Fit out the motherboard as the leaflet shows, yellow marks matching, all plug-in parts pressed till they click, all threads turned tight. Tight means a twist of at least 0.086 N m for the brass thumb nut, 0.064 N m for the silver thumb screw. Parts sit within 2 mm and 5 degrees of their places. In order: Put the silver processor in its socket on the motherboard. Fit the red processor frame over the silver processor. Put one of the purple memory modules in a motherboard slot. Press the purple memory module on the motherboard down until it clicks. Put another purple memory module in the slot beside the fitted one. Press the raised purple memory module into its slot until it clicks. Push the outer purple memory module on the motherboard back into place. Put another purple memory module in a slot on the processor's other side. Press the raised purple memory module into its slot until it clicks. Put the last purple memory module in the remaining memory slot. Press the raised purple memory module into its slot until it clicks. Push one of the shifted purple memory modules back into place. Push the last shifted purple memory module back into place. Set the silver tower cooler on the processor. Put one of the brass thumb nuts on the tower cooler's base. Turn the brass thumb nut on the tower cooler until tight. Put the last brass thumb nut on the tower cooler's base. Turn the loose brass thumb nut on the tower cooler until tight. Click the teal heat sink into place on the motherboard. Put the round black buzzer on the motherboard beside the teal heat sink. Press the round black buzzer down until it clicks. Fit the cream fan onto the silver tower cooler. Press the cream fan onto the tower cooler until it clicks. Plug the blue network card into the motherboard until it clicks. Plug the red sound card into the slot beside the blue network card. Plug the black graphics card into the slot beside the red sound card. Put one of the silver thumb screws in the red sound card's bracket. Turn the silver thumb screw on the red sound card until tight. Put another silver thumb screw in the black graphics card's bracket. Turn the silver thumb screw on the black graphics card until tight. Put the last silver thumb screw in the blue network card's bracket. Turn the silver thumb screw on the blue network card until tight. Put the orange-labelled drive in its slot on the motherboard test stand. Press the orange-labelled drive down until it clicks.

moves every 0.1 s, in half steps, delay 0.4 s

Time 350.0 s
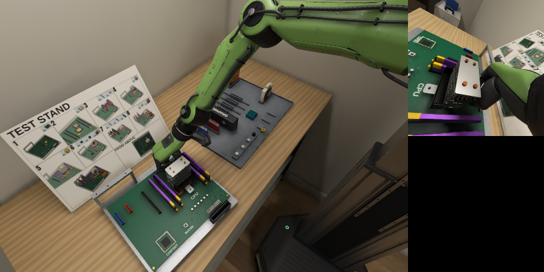C551 R468670354499600499409498459011t513528625i517564625m507545570r490542562e531566386

Rt510512498i493487496
Rt511507499i495491497
hold
Rt510507499i496492497
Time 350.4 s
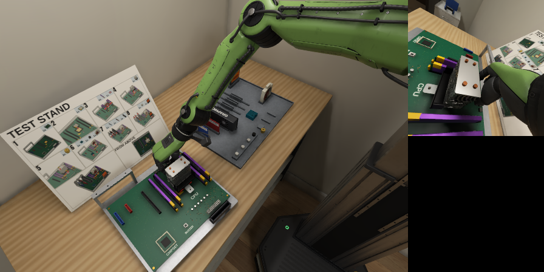C551 R468670354499600499409498458000t503535625i528557626m507545570r490542562e531566386

Rt510509498i495491496
Rt510510497
Rt511511496i496490495
hold
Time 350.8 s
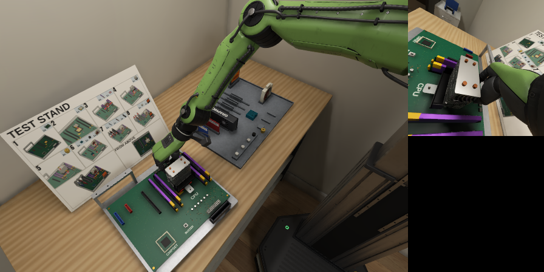C551 R468670354499600499409498459000t506535625i525556626m507545570r490542562e531566386

Rt509513496i497489496
Rt508514495i499488496
Rt504500499i498501500
Rt502497499i499503500
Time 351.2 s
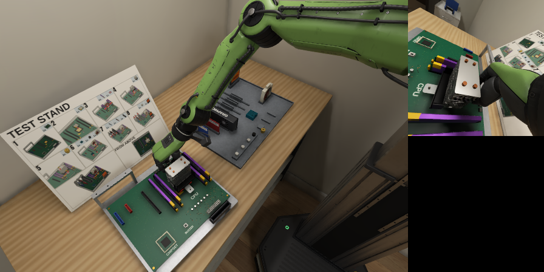C551 R468670354499600499409498458004t511533625i519558626m507545570r490542562e531566386

Rt501496500i499505500
Rt498497500i501503500
Rt493500500i507501500
Rt488503500i511497500
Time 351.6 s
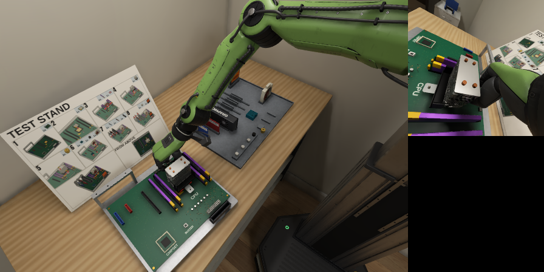C551 R468670354499600499409498459007t515531625i516560626m507545570r490542562e531566386

Rt488506500i511494500
Rt494507500i506493499
Rt502510499i499491498
Rt509512499i495489497
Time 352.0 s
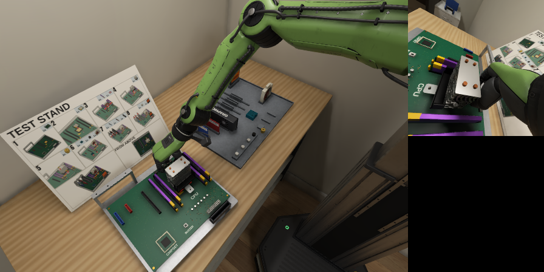C551 R468670354499600499409498458011t511528625i520563626m507545570r490542562e531566386

Rt510512498i494488496
Rt511507499i496492497
Ri496492497
Rt511508498i496492496
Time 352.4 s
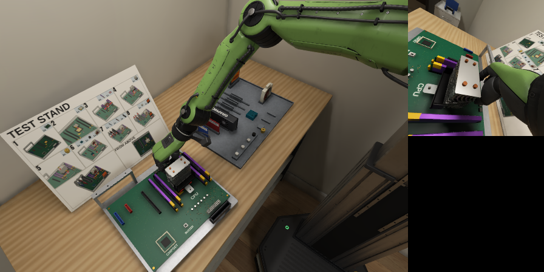C551 R468670354499600499409498458000t504537624i527555625m507545570r490542562e531566386

Rt511509497i495491496
Ri495491496
Rt511511496i496490496
Rt510513496i497489496
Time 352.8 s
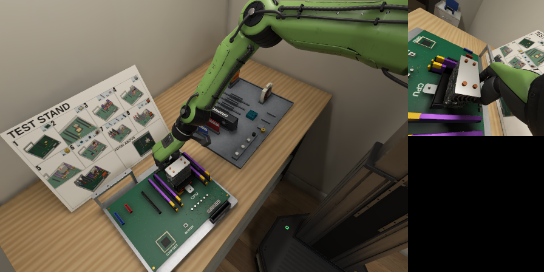C551 R468670354499600499409498458000t506535625i525555626m507545570r490542562e531566386

hold
hold
Rt503499500i498502500
Rt502496500i498505500
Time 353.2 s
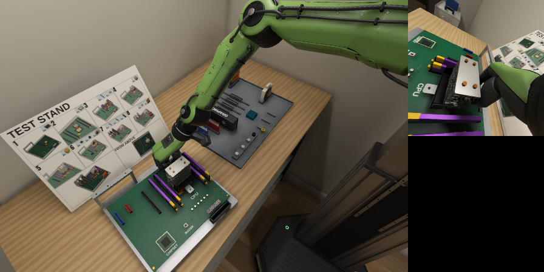C551 R468670354499600499409498458004t511532625i519558626m507545570r490542562e531566386

Ri499505500
Rt496498499i504503499
Rt490502500i510499500
Rt487505500i512495500
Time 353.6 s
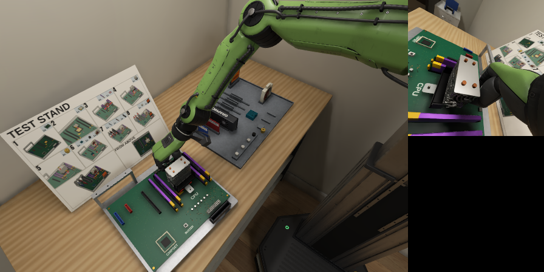C551 R468670354499600499409498459007t515531625i516560626m507545570r490542562e531566386

Rt491507500i509493500
Rt498508499i502492499
Rt506511499i496489498
Rt510512498i494488496
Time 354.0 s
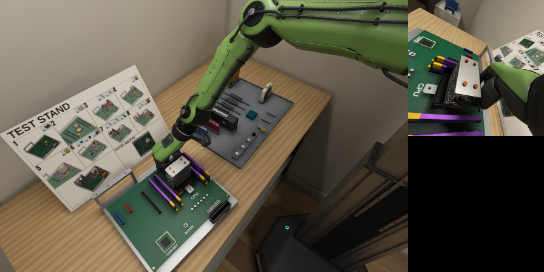C551 R468670354499600499409498458010t509529625i523563626m507545570r490542562e531566386

Rt511507499i495492497
Rt510507499
Rt510508498i495492496
Rt510509497
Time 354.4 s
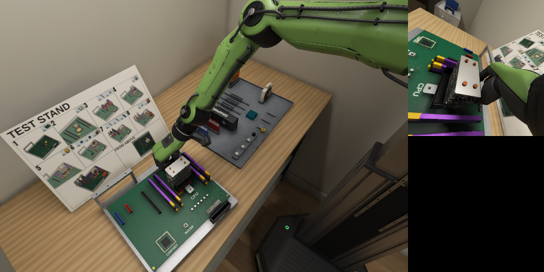C551 R468670354499600499409498458000t504537625i527555625m507545570r490542562e531566386

Rt511510497i496491496
Ri496490496
Rt510512496i496489496
Rt510513496
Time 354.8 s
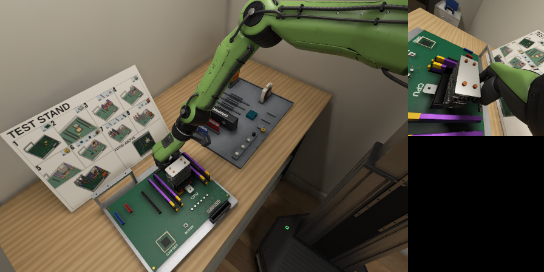C551 R468670354499600499409498458000t507535625i524556626m507545570r490542562e531566386

Ri499488496
Rt503500500i498501500
Rt502497500i499504500
Rt501496499i499505499
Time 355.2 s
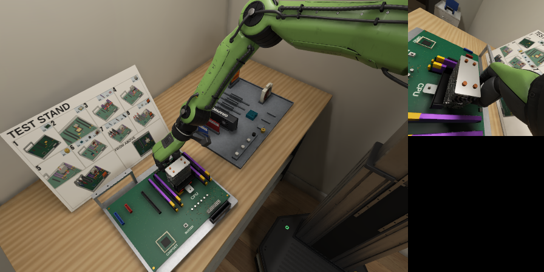C551 R468670354499600499409498458005t512532625i518559626m507545570r490542562e531566386

Rt498497499i502503499
Rt492500500i508500500
Rt487504500i511496500
Rt488507500i511494500
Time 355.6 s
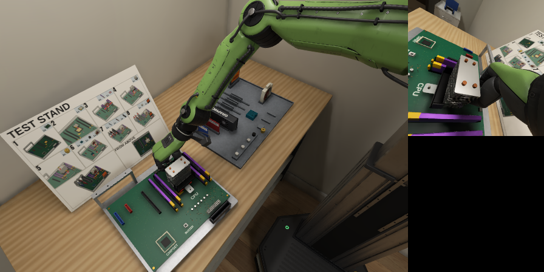C551 R468670354499600499409498458008t515530625i515562626m507545570r490542562e531566386

Rt495508500i505493500
Rt504510499i498491498
Rt510512498i494488496
Rt511508499i494491497
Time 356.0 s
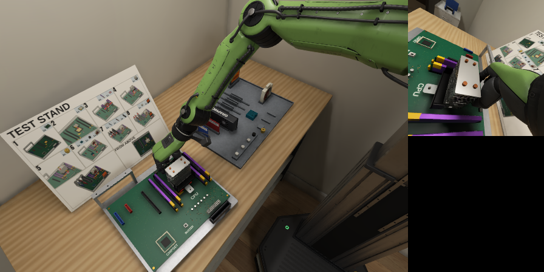C551 R468670354499600499409498458008t505530625i525561625m507545570r490542562e531566386

hold
Rt510507499
Rt510508498
Rt511509497i496491496
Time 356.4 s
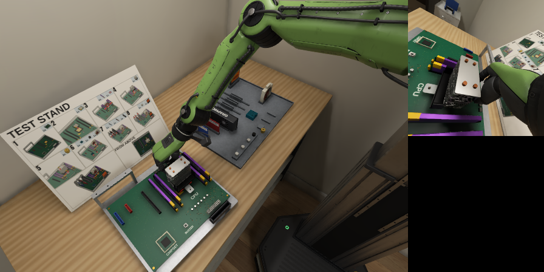C551 R468670354499600499409498459000t505537625i526555625m507545570r490542562e531566386

Rt511510496i495490495
Rt511511496i495490495
Rt510513496
Ri499488496
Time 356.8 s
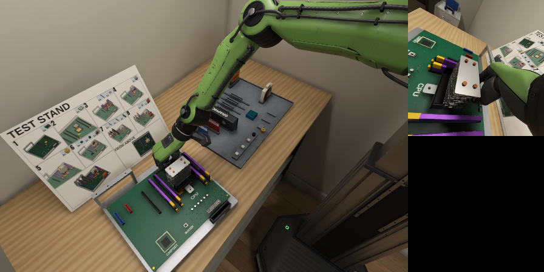C551 R468670354499600499409498458001t507535625i524556626m507545570r490542562e531566386

Rt504500500i499501500
Rt503498499i499503500
Rt502496500i499505500
Rt500497500i500503500
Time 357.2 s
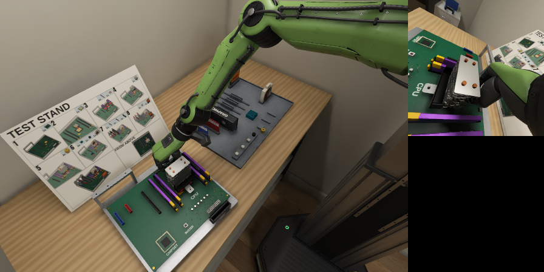C551 R468670354499600499409498459005t513532625i517559625m507545570r490542562e531566386

Rt494499500i505501500
Rt489502500i510497500
Rt487506500i511495500
Rt492507500i507494500
